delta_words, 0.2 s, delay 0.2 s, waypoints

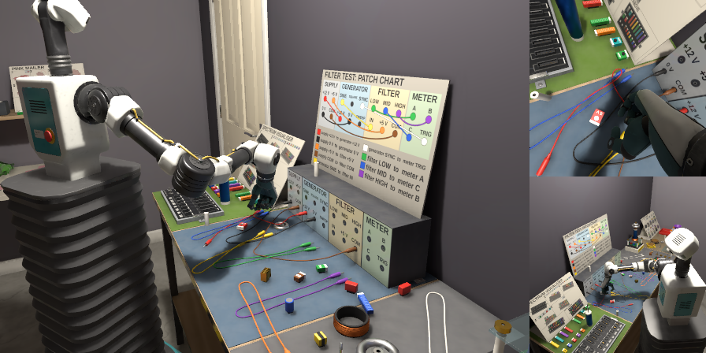R -61 564 1302, -42 86 -29, 36 46 82, 10, tips 17 29 106, 18 65 108, 7 43 74, -10 40 66, -21 39 60. Base. Camera 637, -1 32 95, 100 3 0

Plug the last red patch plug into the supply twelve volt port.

R left 42 down 4 near 18 tipaway 6 ccw 27 tipleft 5 open 1t500500500i500500500m500500500r500500499l500500500 B500500500
